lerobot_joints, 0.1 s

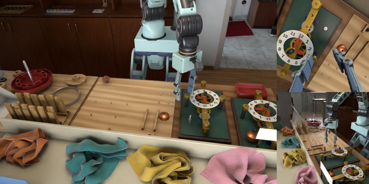R joints -25 35 -4 90 3 55 -26, 530 203 133, 0 0 -100, 71 -70 0, 61. Torso joints 313. Base. Camera 1243 196 681, -77 -20 -61, -21 98 -6
{"j1.pos": -25.0, "j2.pos": 34.8, "j3.pos": -4.2, "j4.pos": 90.0, "j5.pos": 3.3, "j6.pos": 55.3, "j7.pos": -25.8, "grip.pos": 44, "t1.pos": 312.6, "forward.pos": 0.0, "left.pos": 0.0, "turn_left.pos": 0.0}

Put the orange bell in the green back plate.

{"j1.pos": -16.8, "j2.pos": 37.3, "j3.pos": 0.3, "j4.pos": 90.2, "j5.pos": 0.1, "j6.pos": 52.5, "j7.pos": -48.0, "grip.pos": 44, "t1.pos": 312.5, "forward.pos": 0.1, "left.pos": -0.1, "turn_left.pos": 0.0}
